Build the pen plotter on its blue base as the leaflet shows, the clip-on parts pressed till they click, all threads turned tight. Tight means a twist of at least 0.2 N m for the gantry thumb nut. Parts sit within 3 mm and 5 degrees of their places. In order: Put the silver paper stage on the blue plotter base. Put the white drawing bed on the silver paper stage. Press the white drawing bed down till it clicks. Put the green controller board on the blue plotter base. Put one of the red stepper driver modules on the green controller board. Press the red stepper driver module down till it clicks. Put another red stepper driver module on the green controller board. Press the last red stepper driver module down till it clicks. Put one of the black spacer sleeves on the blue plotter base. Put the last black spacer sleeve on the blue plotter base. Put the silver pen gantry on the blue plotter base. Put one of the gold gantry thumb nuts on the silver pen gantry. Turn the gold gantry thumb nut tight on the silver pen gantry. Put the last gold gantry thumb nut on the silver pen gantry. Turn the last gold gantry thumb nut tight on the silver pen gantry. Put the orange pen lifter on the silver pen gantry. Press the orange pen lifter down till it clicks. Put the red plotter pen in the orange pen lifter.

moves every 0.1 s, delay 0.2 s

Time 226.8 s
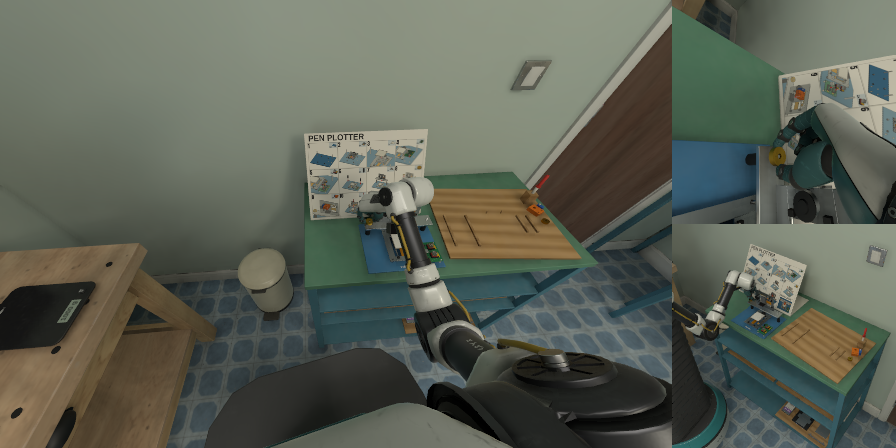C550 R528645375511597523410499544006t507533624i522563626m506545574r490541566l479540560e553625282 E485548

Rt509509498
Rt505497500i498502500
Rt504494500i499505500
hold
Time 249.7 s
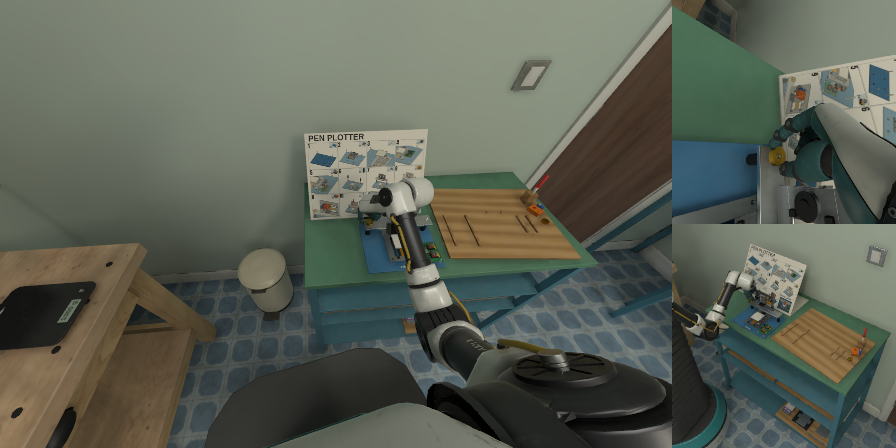C550 R528645375511597523410499544000t502537625i529560627m506545574r490541566l479540560e553625282 E485548

Rt511505498i493492497
Rt511506498i493491497
Rt511507498i494490497
Rt509508497
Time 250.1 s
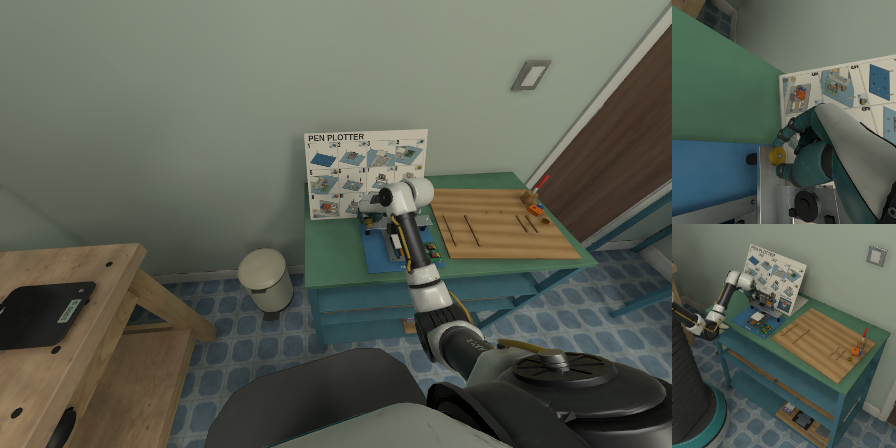C550 R528645375511597523410499544006t507534625i523564627m506545574r490541566l479540560e553625282 E485548

Rt508509497
Rt503497500i498501500
Rt502494500i498504499
Rt500494500i499504499
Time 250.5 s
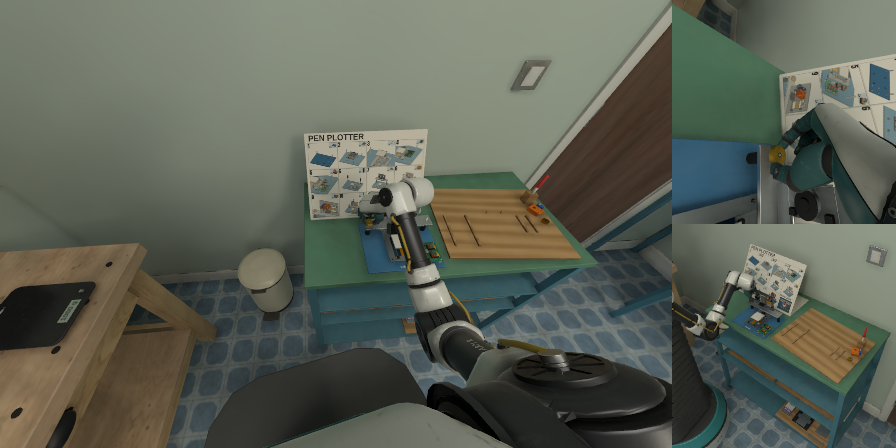C550 R529645375511597523410500544008t515532624i516565627m506545574r490541566l479540560e553625282 E485548

Rt494497500i505502499
Rt487501500i512499500
Rt484506500i515494500
Rt489508500i512492500
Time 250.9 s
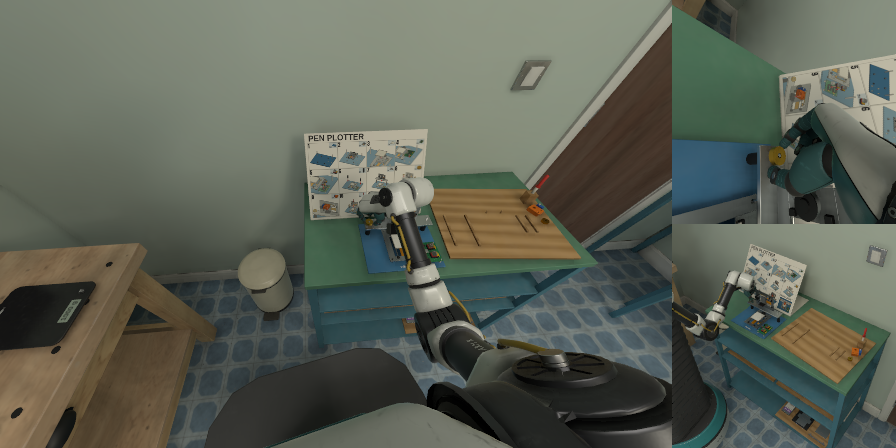C550 R528645375511597523410500544016t515526625i516568626m506545574r490541566l479540560e553625282 E485548

Rt497509500i504492500
Rt505510500i497490499
Rt508511499i494489498
Rt508506500i494492498
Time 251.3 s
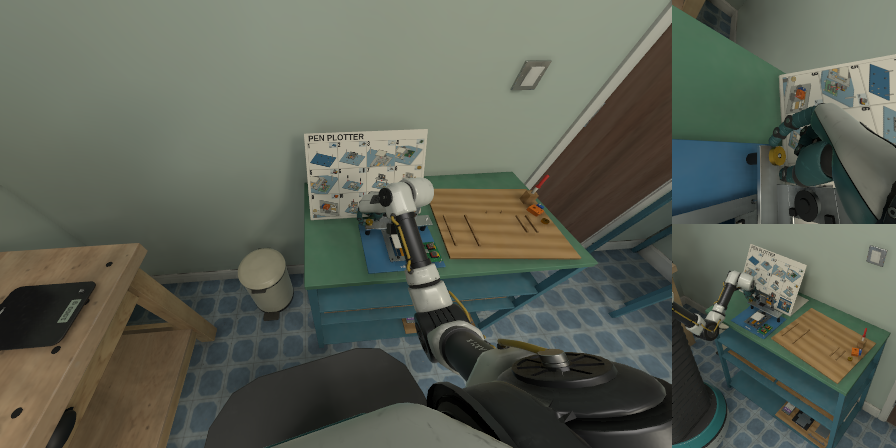C550 R528645375511597523410500544005t500533625i531561626m506545574r490541566l479540560e553625282 E485548

Rt508504499
Ri495494497
Rt509505498i494494497
Rt510505498i493493497
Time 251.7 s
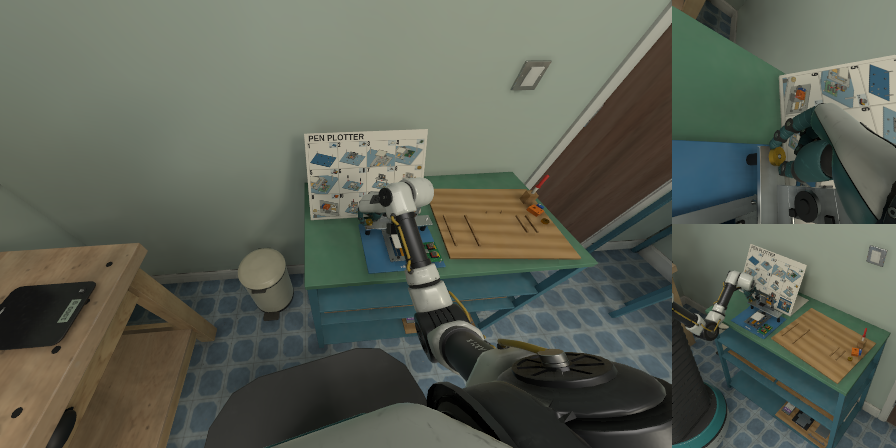C550 R528645375511597523410499544001t503536625i528560627m506545574r490541566l479540560e553625282 E485548

Rt511506498i493493497
Rt511507498i494492497
Ri495491497
Rt509509497
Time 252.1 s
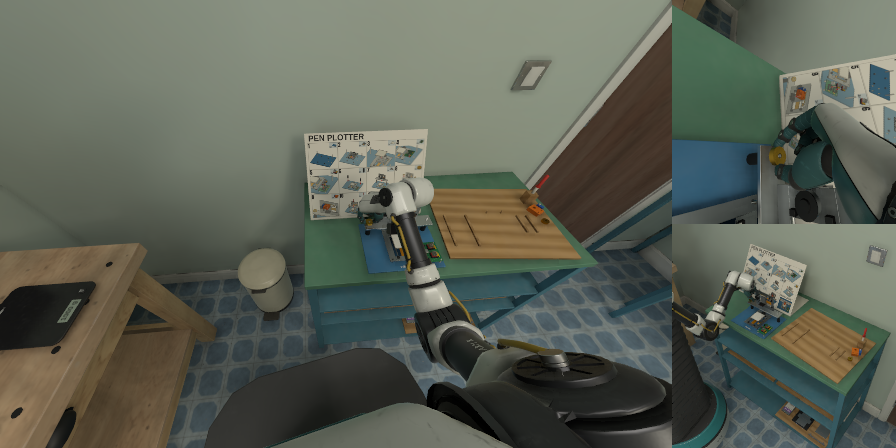C550 R528645375511597523410500544007t509532625i522564627m506545574r490541566l479540560e553625282 E485548

Rt504498500i497501500
Rt503495500i498504500
Rt502494500i499505500
Rt497496500i503503500
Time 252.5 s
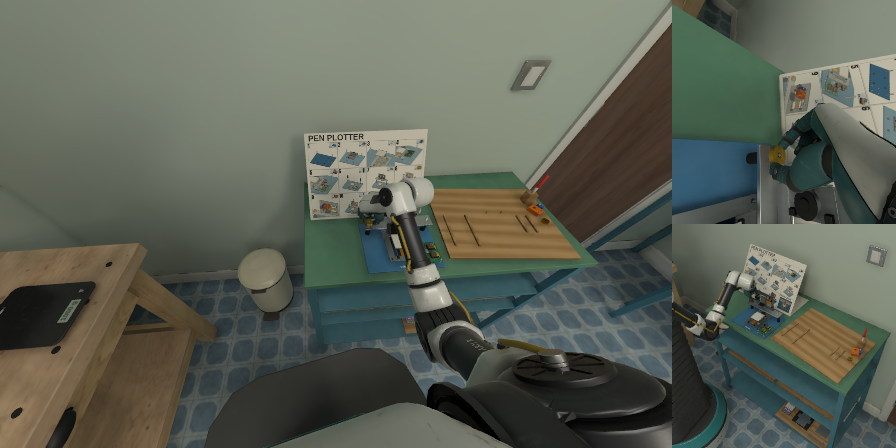C550 R528645375511597523410500544009t515531625i515565626m506545574r490541566l479540560e553625282 E485548

Rt490500500i510500500
Rt484505500i514495500
Rt485508500i514493500
Rt493509499i507492499
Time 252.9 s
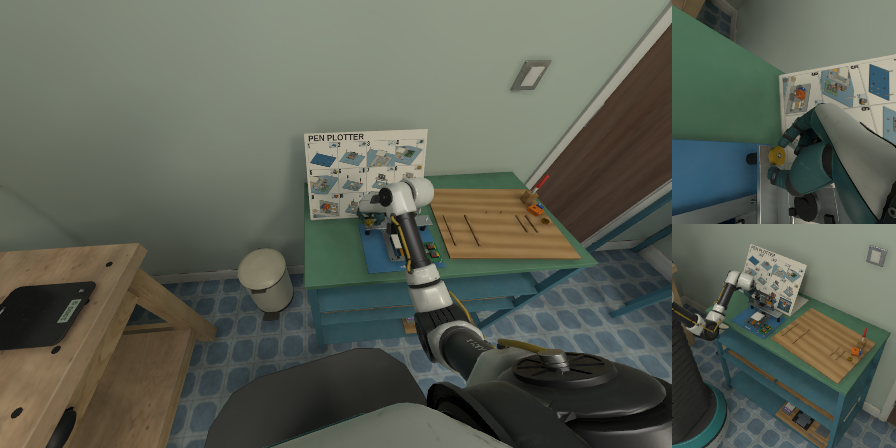C550 R528645375511597523410500544016t513526625i518569626m506545574r490541566l479540560e553625282 E485548

Rt501510499i499491498
Rt507511499i494489498
Rt509506500
Ri495493498
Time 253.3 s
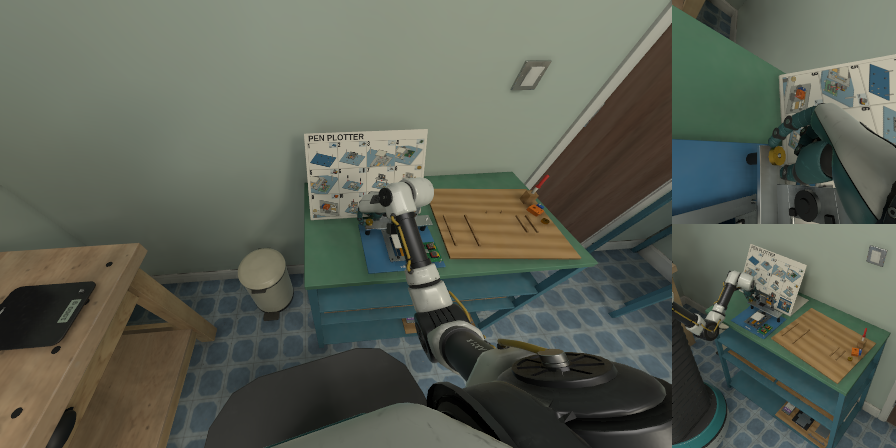C550 R528645375511597523410500544002t500535624i531560626m506545574r490541566l479540560e553625282 E485548

Rt508504499
Rt509504499i494494497
Rt510505498i493494497
Rt511505498i493493497
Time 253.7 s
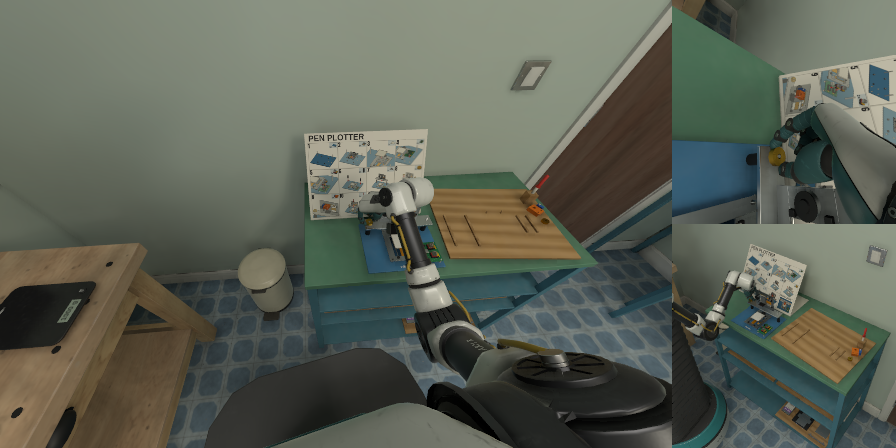C550 R528645375511597523410499544002t503536625i527560626m506545574r490541566l479540560e553625282 E485548

Rt511506498i493492497
Rt511508498i495491497
Rt510509497i496490497
Rt506499500i497500500
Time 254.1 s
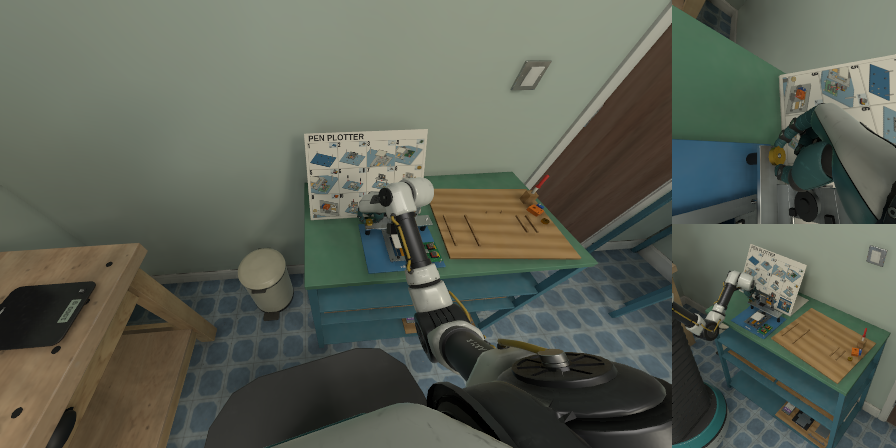C550 R528645375511597523410500544008t509532624i520564626m506545574r490541566l479540560e553625282 E485548

Rt504496500i498503500
Rt503494500i499505500
Rt500496500i501504500
Rt493498500i507502500
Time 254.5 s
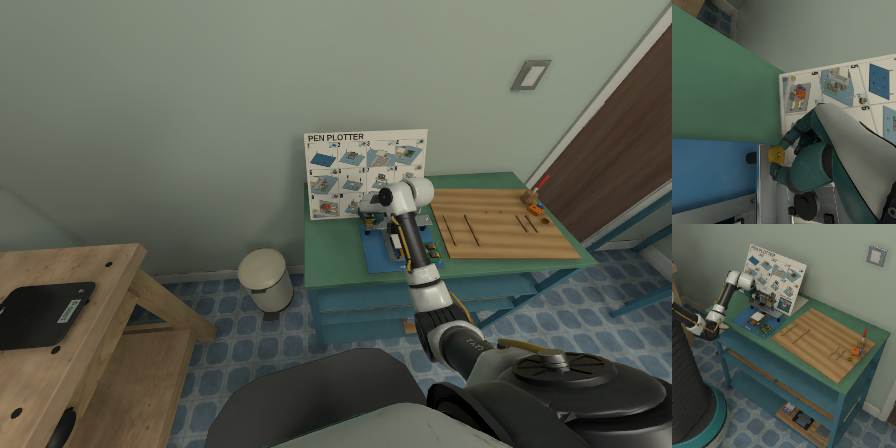C550 R528645375511597523410500544011t515530625i515566626m506545574r490541566l479540560e553625282 E485548

Rt486503500i513497500
Rt484507500i515493500
Rt489508500i510492499
Rt498509500i502491499
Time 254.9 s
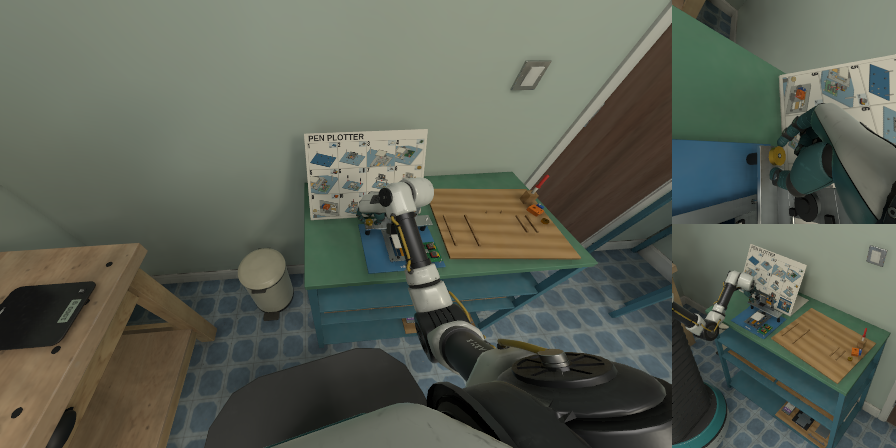C550 R528645375511597523410500544016t510526625i521569626m506545574r490541566l479540560e553625282 E485548

Rt506511499i496490498
Rt509511499i494489498
Rt509505500i495492498
Ri495493498
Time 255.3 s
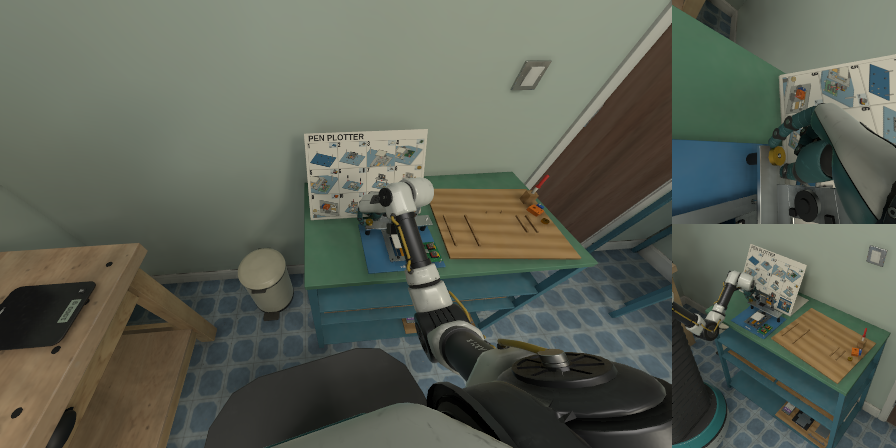C550 R528645375511597523410499544002t501536625i530560626m506545574r490541566l479540560e553625282 E485548

Rt509504499i494493497
Rt510505499i493493497
Rt511505498i493493497
Rt511506498i493492497
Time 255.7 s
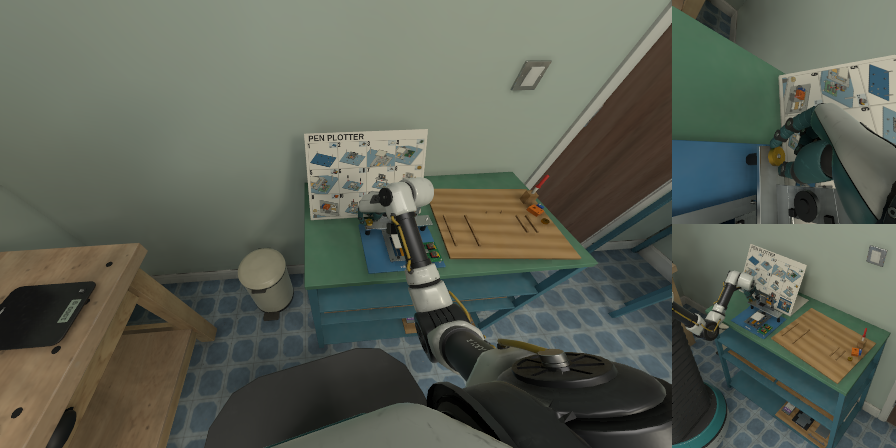C550 R528645375511597523410499544003t503535625i527561627m506545574r490541566l479540560e553625282 E485548

Rt511507498i494491497
Rt510508497i495490497
Rt510508497i498490497
Rt505497500i498501500
